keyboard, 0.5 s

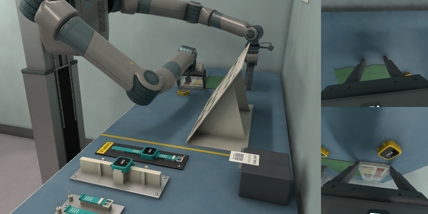R 152 445 1403, 17 71 69, -97 -1 24, 116. L 438 460 1416, 0 100 0, -19 0 -98, 69. Base. Camera 472, 0 38 93, 100 1 0

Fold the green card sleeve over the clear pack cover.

R> f3 k1 x10 L> a1
